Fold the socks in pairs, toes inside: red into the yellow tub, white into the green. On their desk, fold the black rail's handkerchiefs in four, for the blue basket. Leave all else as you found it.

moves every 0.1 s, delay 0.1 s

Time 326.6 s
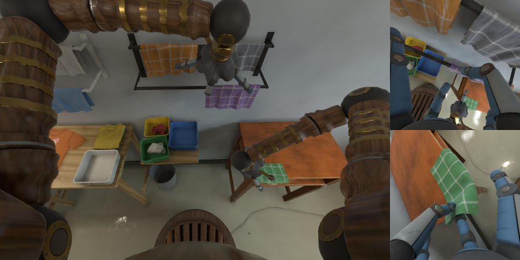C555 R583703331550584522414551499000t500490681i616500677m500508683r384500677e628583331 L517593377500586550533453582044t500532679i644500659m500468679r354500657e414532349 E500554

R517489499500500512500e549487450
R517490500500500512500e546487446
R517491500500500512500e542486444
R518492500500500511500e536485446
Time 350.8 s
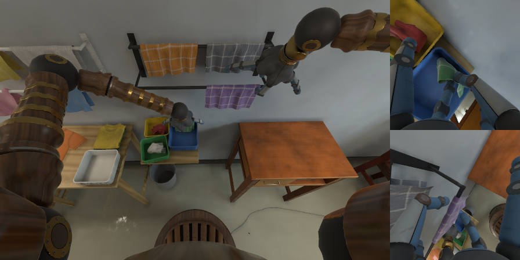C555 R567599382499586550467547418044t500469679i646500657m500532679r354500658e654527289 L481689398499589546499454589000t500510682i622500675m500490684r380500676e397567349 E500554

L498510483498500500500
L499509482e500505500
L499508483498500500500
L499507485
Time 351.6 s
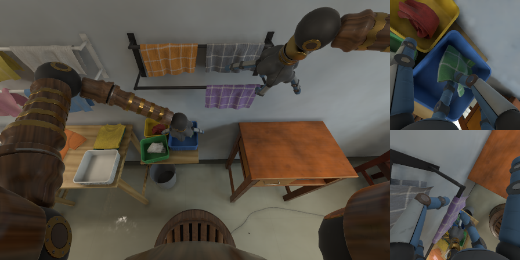C555 R567599382499586550467547418044t500469679i646500657m500532679r354500658e654527289 L481696385499591542499458591000t500510682i622500675m500490684r380500676e396573349 E500554

L499503488499500499500
L500501492
L499499497499500500500
hold
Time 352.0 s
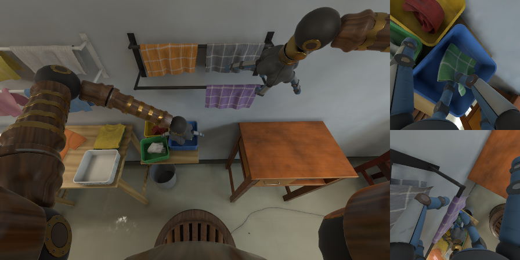C555 R567599382499586550467547418044t500469679i646500657m500532679r354500658e654527290 L481697381500591541499459591000t500510682i622500675m500490684r380500676e395575348 E500554

hold
L500500499
hold
hold
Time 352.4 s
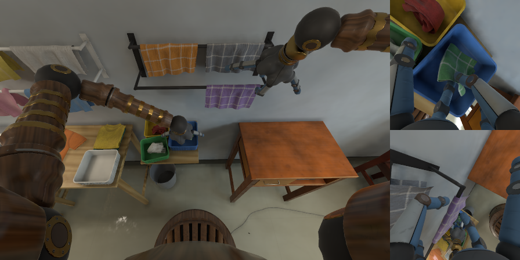C555 R567599382499586550467547418044t500469679i646500657m500532679r354500658e654527290 L481697381499592540499460592000t500510682i622500675m500490684r380500676e395574348 E500554

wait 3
L499498498501500500500
Lt500493493i506500496m500514492r493500496
L499496496t500509498i517500489m500494497r486500491
L499494495t500514496i518500488m500480496r478500484
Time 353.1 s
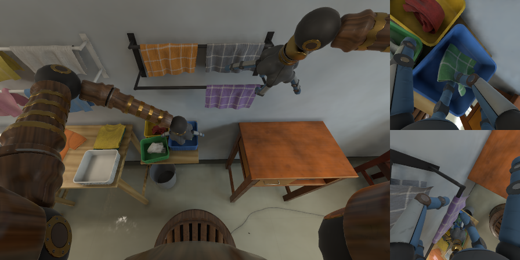C555 R567599382499586550467547418044t500469679i646500657m500532679r354500658e654527290 L481697381499591541499459591000t500511681i624500673m500491683r377500674e395575348 E500554

L500492494t500520500i514500490m500475497r482500486e501494501
L500491493500501500500t500516500i508500494m500479499r487500490e500491501
L500489493i506500495m500490500e501491501
L500486493500502500500t500503500i505500495r497500498
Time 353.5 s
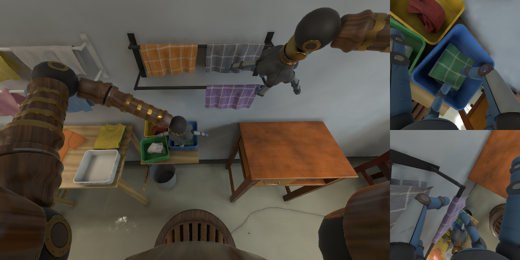C555 R567599382499586550467547418044t500469679i646500657m500532679r354500658e654527290 L481694378499591541500459591042t500531679i642500662m500469679r355500658e395572348 E500554

L501482491500502501500
L501478490500502501500i502500498
L504472489500503501500
L506467488500504502500e505473502
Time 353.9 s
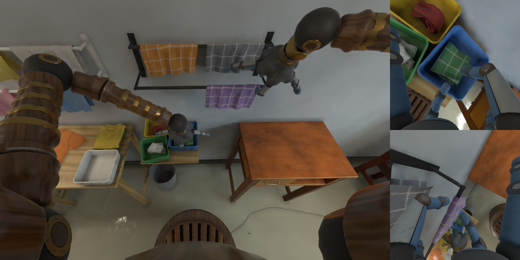C555 R567599382499586550467547418044t500469679i646500657m500532679r354500658e654527290 L482685375500591541503459591045t500532679i646500657m500468679r354500657e394566348 E500554

L507462487500504502500e509467502
L510459488500504502500e508468501
L512459488499504502500e508470500
L511463490499504502500e510472500
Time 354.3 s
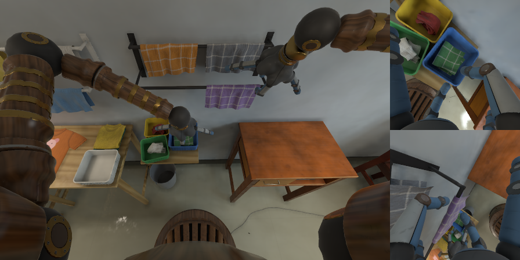C555 R567599382499586550467547418044t500469679i646500657m500532679r354500658e654527290 L486668370500591541510459591045t500532679i646500657m500468679r354500657e396553348 E500554

L506477494
L502492498
L499500499500500500500
hold
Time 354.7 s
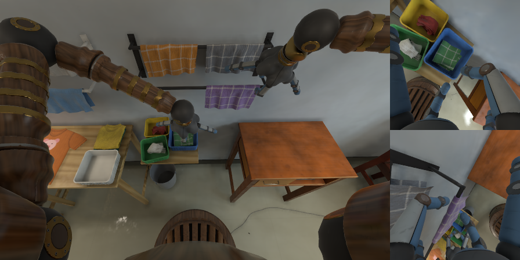C554 R567599382499586550467547418044t500469679i646500657m500532679r354500658e654527290 L489661368500591541513460591045t500532679i646500657m500468679r354500657e398546348 E500555

L499498498
L504487495501501501500
L509476492501502501500
L513469491501503501500
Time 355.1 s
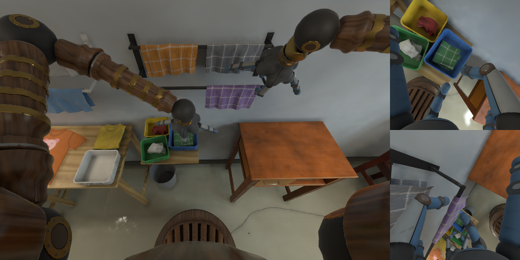C555 R567599382499586550467547418044t500469679i646500657m500532679r354500658e654527290 L490657367499591542515459590045t500532679i646500657m500468679r354500657e399544348 E500554

L514466492502503501500e513476498
L514463493502503502500
L515462493502503502500e508485498
L516460495502503502500e504496500
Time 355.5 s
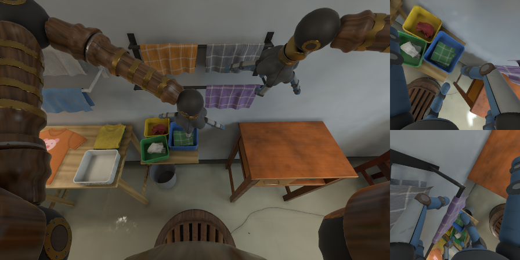C555 R567599382499586550467547418044t500469679i646500657m500532679r354500658e654527290 L496641364499590544520457588045t500532679i646500657m500468679r354500657e404533347 E500554

L516459497502503502500e505493500
L517455499502503502500e505498502
L517452501502504502500e505497501
L517451503502504502500e506501502
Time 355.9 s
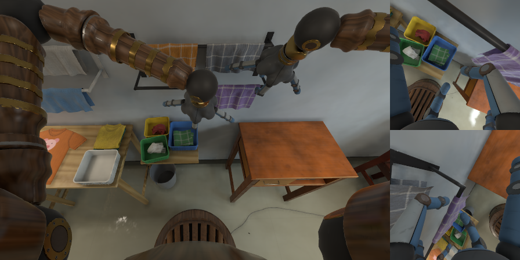C555 R567599382499586550467547418044t500469679i646500657m500532679r354500658e654527290 L504623363499589547525455586045t500532679i646500657m500468679r354500657e406530347 E500554

L517452505502504502500e509497501
L515460508502504502500e511490499
L514468510503503502500e512487499
L511479516502502501500
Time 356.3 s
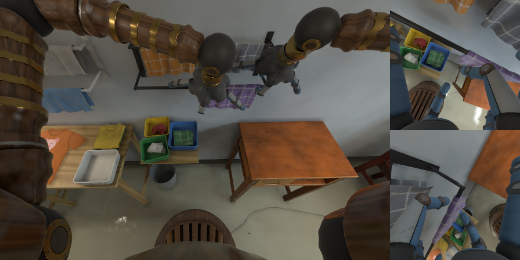C555 R567599382499586550467547418044t500469679i646500657m500532679r354500658e654527290 L512603366499587549532454583045t500532679i646500657m500468679r354500657e410527347 E500555

L509489523
L508494530
L506496531
L502498520501500500500
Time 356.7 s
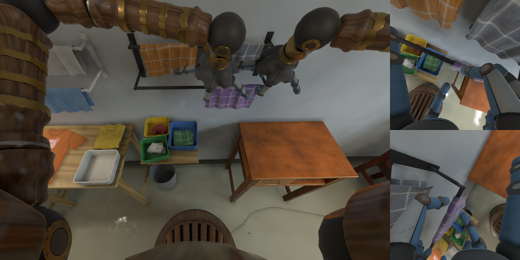C555 R567599382499586550467547418044t500469679i646500657m500532679r354500658e654527290 L516599377499587549533454582045t500532679i646500657m500468679r354500657e413525347 E500555

hold
L499499498
hold
hold
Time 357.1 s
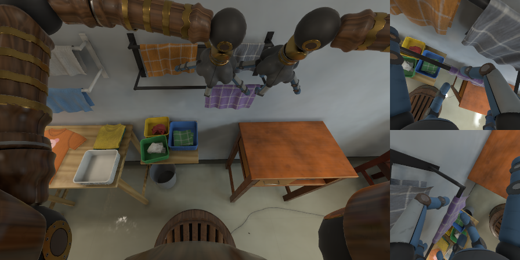C555 R567599382499586550467547418044t500469679i646500657m500532679r354500658e654527290 L517598381499587550534453582045t500532679i646500657m500468679r354500657e414526348 E500554

hold
R499501499 L499501499
R498503498 L499503498
R498504497 L499504497
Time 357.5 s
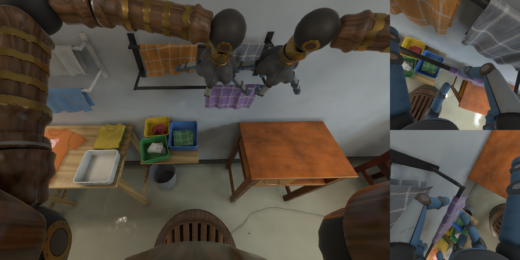C555 R567599382499586550467547418044t500469679i646500657m500532679r354500658e654527290 L517599381499587550533453582045t500532679i646500657m500468679r354500657e414526348 E500554

R498504496 L499504497
R498504496 L499504498
R498504496 L498504498
R497504497 L498504498
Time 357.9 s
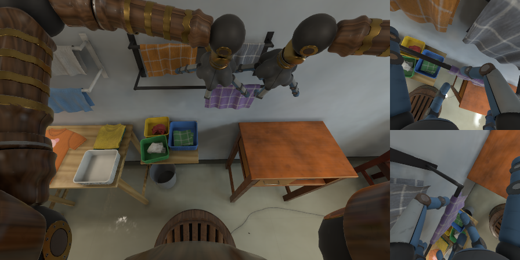C555 R566601381499586550467547418044t500469679i646500657m500532679r354500658e654528290 L517601380499587550533453582045t500532679i646500657m500468679r354500657e414527348 E500555

R497504497 L499504498500500499500
R498504497 L499504498
R498504498 L498504499
R499504500 L499504500
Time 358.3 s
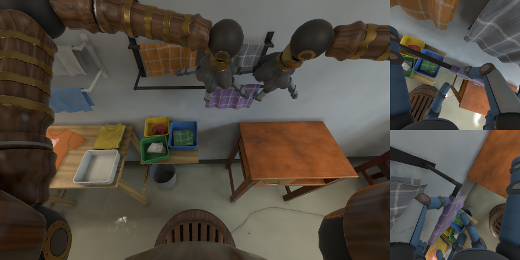C555 R566604380499586550467547418044t500469679i646500657m500532679r354500658e654529291 L517603380500587550533453582045t500532679i646500657m500468679r354500657e414528348 E500554

R499504501 L499504501
R499504501 L499504502
R498504502 L498504502
R498504502 L498504501
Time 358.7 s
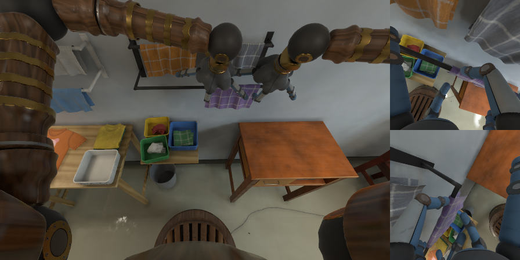C555 R566606381499586550467547418044t500469679i646500657m500532679r354500658e654531292 L517606381500587550533453582045t500532679i646500657m500468679r354500657e414530349 E500554

R498503501 L499504501
R499503501 L499503501
R499503501 L499502501
R499502501 L499502500
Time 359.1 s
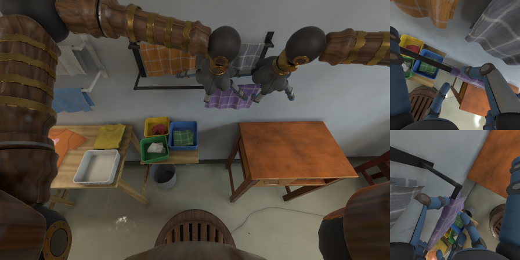C555 R566608382499586550467547418044t500469679i646500657m500532679r354500658e654532293 L517607382500587550533453582045t500532679i646500657m500468679r354500657e414531349 E500554

R499501501 L499502500
R499501501 L499502500
R499501501 L499502500
R499501501 L499502500
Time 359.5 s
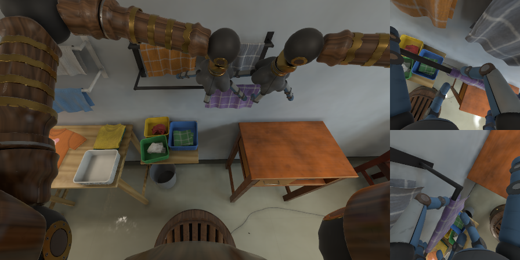C555 R566609383499586550467547418044t500468679i646500657m500532679r354500658e654533294 L517609383500587550533453582045t500532679i646500657m500468679r354500657e414532350 E500554

R499501501 L499501500
R498501500e496499505 L499501500
R498501500 L499501500
L498501499
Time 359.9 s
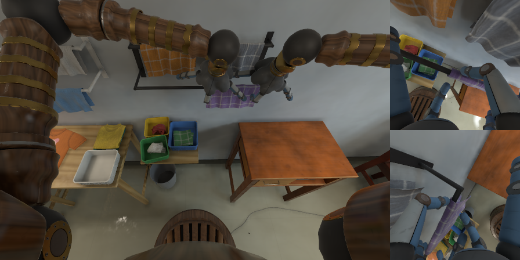C555 R566610384499586550467547418044t500468679i646500657m500532679r354500658e654533294 L517610383500587550533453582045t500532679i646500657m500468679r354500657e414532350 E500555

hold
hold
L499499499
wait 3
R498499498
hold
hold
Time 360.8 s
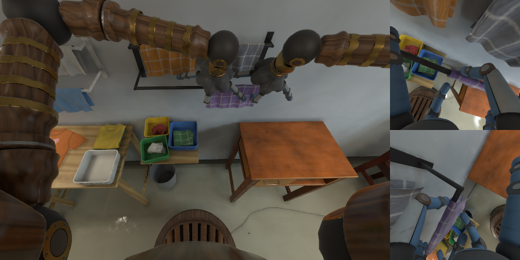C555 R565610384499586550467547418044t500468679i646500657m500532679r354500658e654533295 L517610384500587550533453582045t500532679i646500657m500468679r354500657e414533350 E500554

R499500499499500499500t500502500m500499500 Lt500498500m500502500
Rt500505500m500495500 L499500499500500501500t500494500m500505500
R499500500t500506500 L499501500m500506500
R500500500t500507499m500495500 L499501501t500494500m500506500
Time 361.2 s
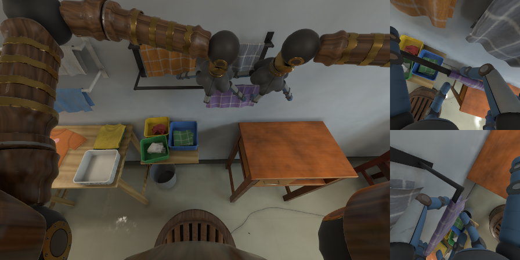C555 R566610384500587550467547418041t500469680i646500657m500529679r354500658e653533295 L517610384499587550534453582040t500530680i646500657m500471679r354500657e414533350 E500555

R500499501t500502499m500494500 L499500501t500492499m500506500
R500498501m500495500 L499498501t500492499m500506500
R499497501m500494500 L498497501t500492499m500506500
R499496502m500494500 L498497501t500492498m500506499
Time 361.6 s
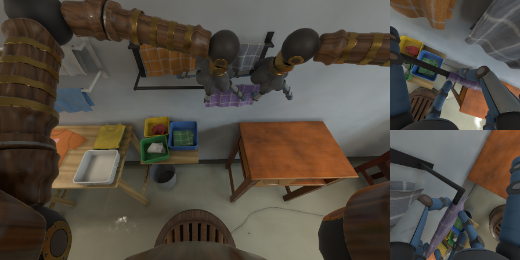C555 R566610385500587549467547418032t500472679i646500657m500523679r354500658e653533295 L517610385499587550534453582027t500524680i646500657m500478679r354500657e415533350 E500554

R500497502m500494500 L499497501t500491498m500506499
R500497502m500494500 L499497501t500492498m500506499
Rm500494500 L499498500t500493499m500505500
R499498500m500493499 L499498499t500498499m500505500
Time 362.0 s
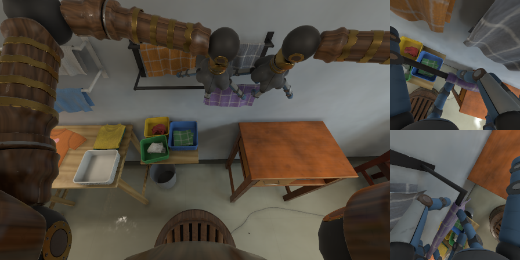C555 R566609387500587549467547418025t500472679i646500657m500517680r354500658e653533296 L517609386499587550534453582016t500518680i646500657m499483679r354500657e414532350 E500554

Rm500493499 Lm501507499
Rm500492499 Lt500493497i499500501m501507496r501500501
Rm499491498 Lt500490496i493500506m501510494r505500504
Rt500502500m499494497 Lm501510494r508500507
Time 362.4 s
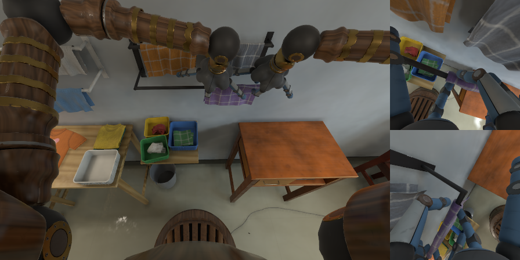C555 R566609387500587549467547418023t500472679i646500657m501514682r354500658e653533296 L517609386499587550534453582015t500518680i646500658m499484681r354500658e414532350 E500555

Rt500506498i496500503m499488493r503500503 Li492500506r508500507
Rt500503500i500500501m499493497r499500500 L498500499i492500506r508500506
Rt500505500m499494497 Li492500506r506500505
Rr499500499 Li492500505r505500504
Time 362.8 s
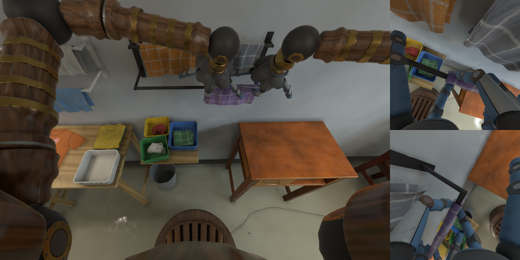C555 R566610387500587549467546418018t500476678i644500659m501514682r354500658e653533296 L517609387499587550533453582014t500517680i636500666m498483680r364500666e414532350 E500554

Rt500505500 Li492500505r506500504
Rt500505500m499494497 Li492500505r503500502
Rt500505500 Li492500505
Rt500506500 Lr496500497
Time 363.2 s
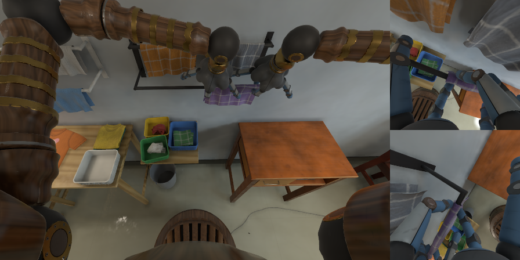C555 R566609387500587549467547418015t500480679i645500658m501515682r356500659e653533296 L517609387499587550533453582014t500517680i626500672m498483680r373500672e414532350 E500554

Rt500507499 Li496500502
Rt500505497i499500501m498488494r499500499
Rt500508495i494500505m498483492r503500502
Ri492500506r506500505
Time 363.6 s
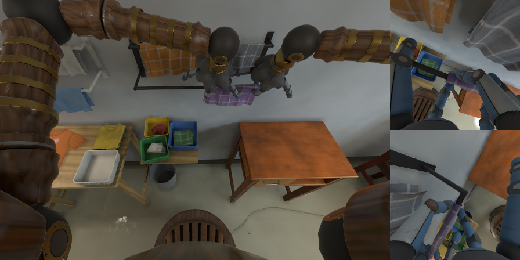C555 R566609387500587549467547418014t500482680i645500658m502515682r356500660e653533296 L517609387499587550533453582014t500517680i621500675m498483680r373500672e414532350 E500554

Ri492500506r507500506
R499499498501501501500i492500506r504500503
Ri492500505m498484492r503500502
R499499498i492500505
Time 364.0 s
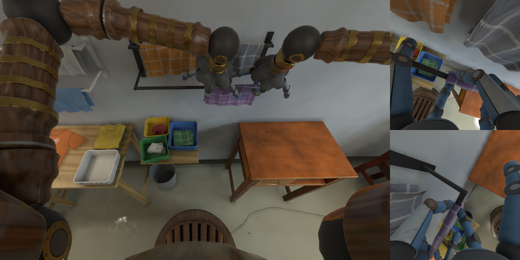C555 R566609387500587550466547418013t500482680i635500666m502514682r365500667e653533296 L517609387499587550533453582014t500517680i621500675m498483680r373500672e414532350 E500554

Ri492500505r504500502
Rr504500503 L499499498
R499498498i495500503r505500503
Ri495500503r505500503 L499498498
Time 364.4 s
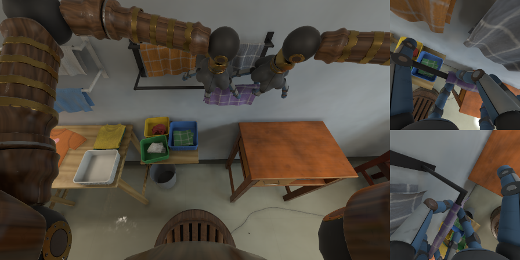C555 R566609387500587550466547418013t500482680i627500671m502514682r369500670e653533295 L517609386499587550533453582014t500517680i621500675m498483680r373500672e414532350 E500555

R499497497i495500503r501500500
Rr502500501 L499497497
R499496497r503500501
R498496496r504500502 L499496497
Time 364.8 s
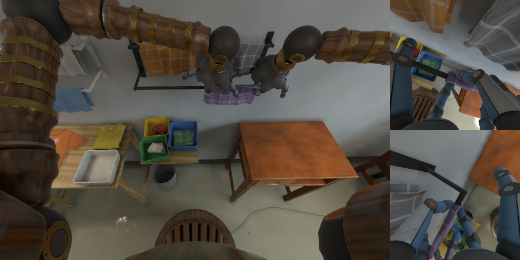C555 R566609386500587550466547418013t500481680i622500674m502514682r373500672e653533295 L517609386499587550533453582014t500517680i621500675m498483680r373500672e414532349 E500554

R498496496r504500502 L499496496
R499495496r503500502 L499496496
R499495496 L499496496
R499495496 L499496496
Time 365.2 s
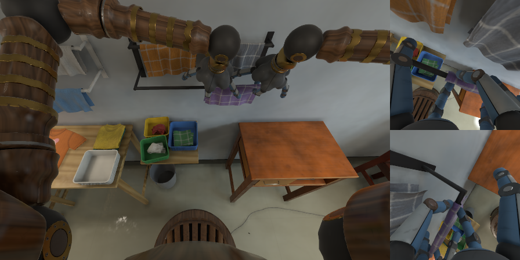C555 R566608386500587550466547418014t500481680i621500674m503514682r378500674e653532294 L517608385499587550533453582015t500517680i621500675m498483680r373500672e414532349 E500554

Rr501500500 L499496497
R499497497 L499497497t500491495
R499498498
R499499499500500500500 L498500499t500492496
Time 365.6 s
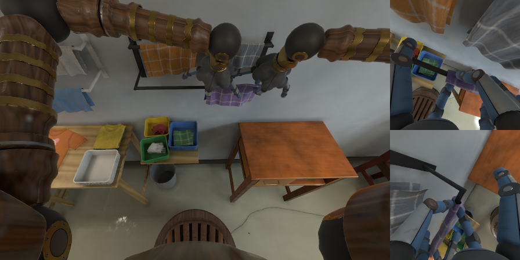C554 R566607385500586550466547419008t500483679i621500674m503510681r379500675e654532294 L517607385499586550533453582009t500516680i621500675m498487678r373500672e414531350 E500554

R499500500 L498501499
R499500501 L498501500
L498500500
R499499500 L498500499500500499500
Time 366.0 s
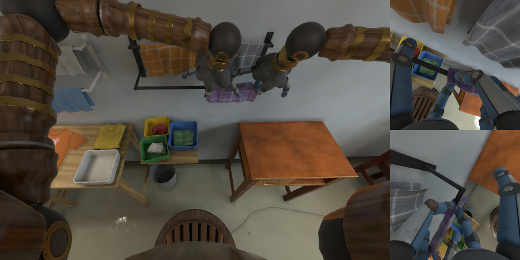C554 R566606385499586550466547418000t500487678i621500674m502506679r379500675e654532294 L517606385499587550534453582002t500512678i621500675m499490677r373500672e414531350 E500554

hold
R499499499 L498499499500500500500
R499498499
L499499499
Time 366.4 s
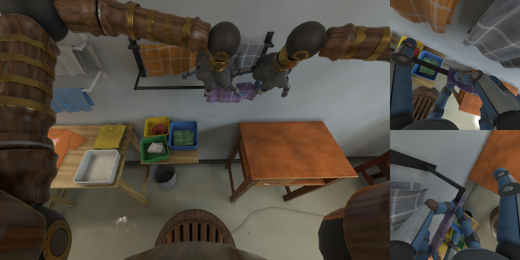C554 R566606385499587550466547418000t500487678i621500674m502506679r379500675e654531294 L517606385500587550533453582001t500511677i621500675m499490677r373500672e414531349 E500554

R499498499 L499498499
hold
R499498498t500502499m498494496r499500500 L499498499
R499498498t500503499i502500499r498500499 L499498498
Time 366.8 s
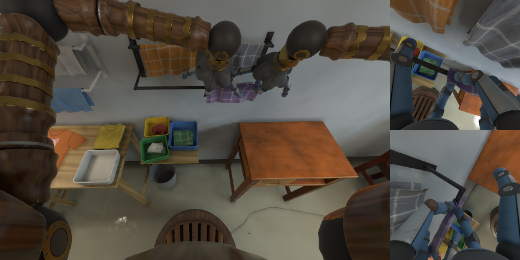C555 R566606385499587550466547418000t500486678i621500674m502506679r379500675e654531294 L517605384500587550533453582001t500511677i621500675m499490677r373500672e414530349 E500554

R499497498r498500499 L499498498
Rm498493497 L499498498
R499497498m498493496 L498498498
R499497498 L498497497
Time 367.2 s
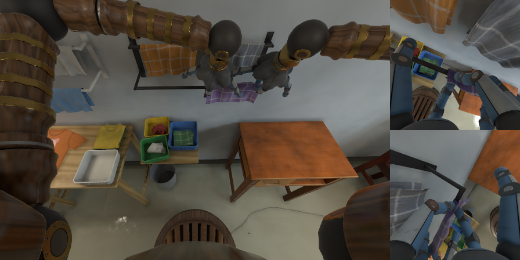C555 R566605384499587550466547418000t500486678i623500674m502506679r377500674e654531293 L517605384500587550533453582000t500511677i621500675m499491676r373500672e414530349 E500554

R499496497t500504498m498493496 L499496497
R499496496i499500500m498492496r501500500 L499496497
R499495496i499500501 L499496496
R498495497r501500501 L499495496
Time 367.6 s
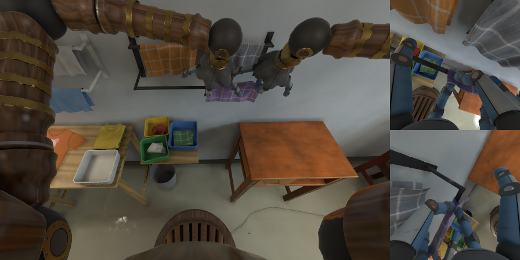C555 R567604383499586550466547419000t500486678i622500674m502506679r378500674e654530292 L517604383500587550533453582000t500511677i621500675m499491676r373500672e414529349 E500554

R498496497i499500501 L499495497
R498497497r501500501 L498497498
hold
hold
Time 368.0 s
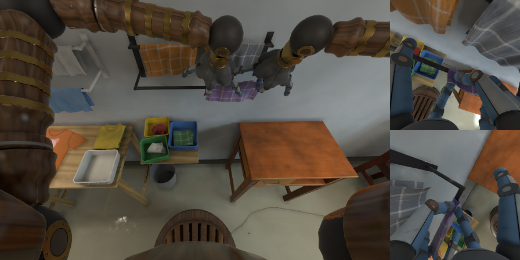C555 R566602383500586550466547419000t500486678i622500674m502505679r378500674e654529292 L517602383500587550533453582000t500511677i621500675m499491676r373500672e414528348 E500554

hold
R499499499
hold
L499499498
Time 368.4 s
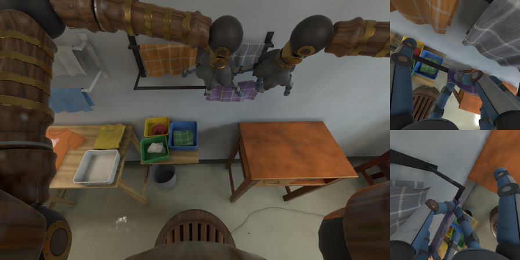C555 R566602383499587550466547419000t500486678i622500674m502505679r379500675e654529292 L517602383500587550533453582000t500511677i621500675m499491676r373500672e414528348 E500554

hold
R499494493499500500500t500507496i498500501m498489493r502500501 L499494493499500500500t500495497i498500501m501506496r496500497
R499485485496500500500i496500502m498488493r503500501 L499485486496500500500i497500501m501507496r497500498
R499480478494500499500r504500501e502503498 L499480479494500500500i496500502
R499480474493499499500i496500501r503500501e503508499 L499480476493500500500r497500498
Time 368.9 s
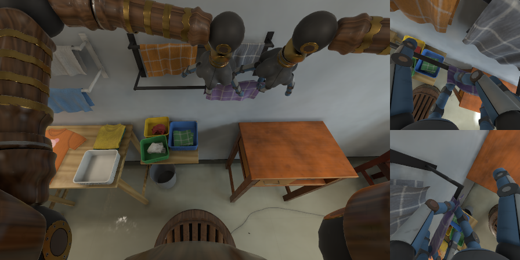C555 R566600380499588548466545417000t500486678i620500675m502505679r380500675e654527290 L517600380499588548534455583000t500510677i620500675m499491676r374500673e413527348 E500554

R499482472491499500500i497500501r502500501e501498496 L499483473491500500500i498500501m501507496
R499483470489500500500e498488495 L499484470489500500500i498500501
R502490470489500500500e500492493 L502491469490500500500
R506500471492500500500e504500489 L506501471493500500500
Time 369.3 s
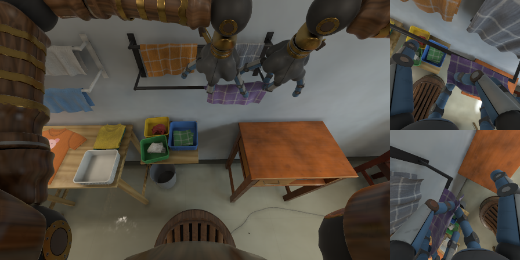C554 R566592368499593537467534412000t500486678i616500677m502505679r383500677e655527287 L517592368500593536534466588000t500510677i617500677m499491676r373500673e413524347 E500555

R514513475e510509482 L515513475496500500500
R523523481r501500500 L523523481
R526529488 L526529488
R525531495500500500500 L525531495501500500500
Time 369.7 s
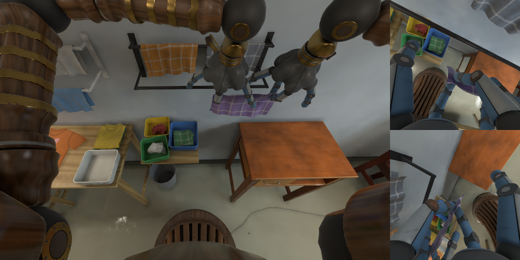C554 R573597358499595530467529410000t500486678i616500677m502505679r384500677e660530278 L523597358500595530533472590000t500510677i616500677m499491676r373500673e421526349 E500554

R523532499501500499500e511523484 L522532499502500500500
R521533499502500499500e510523483 L521534500502500499500
R521534499503501500500e510527481 L522535499502500499500
R523536499503501500500e510528479 L523536498503500499500
